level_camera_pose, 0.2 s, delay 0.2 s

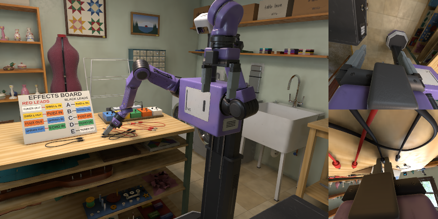R -368 535 1348, -64 76 -9, 15 0 -99, 11. L 162 110 634, 0 100 0, -51 0 86, 94. Base. Camera 1413, 1 26 97, 100 -3 0
R408634587436576491515500401011 L540527409500600500449500586094 B500500500

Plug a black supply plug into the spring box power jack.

R406628585437577489517500401000
